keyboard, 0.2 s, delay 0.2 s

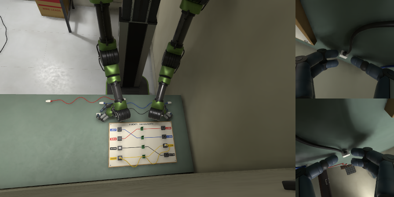R -125 1152 397, -74 67 -6, -18 -28 -94, 25, tips 0 -22 129, 12 21 131, -12 19 130. L 369 1152 438, 74 67 6, -33 28 90, 24, tips 0 21 129, 12 -21 131, -12 -20 131. Base. Camera 1162, 16 89 42, 98 -18 0

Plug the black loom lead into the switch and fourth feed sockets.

R> r15 w1 k4 q1 l1 x1 thumb 0 2 -1 L> r16 k4 e1 j1 z2 thumb 0 -2 0
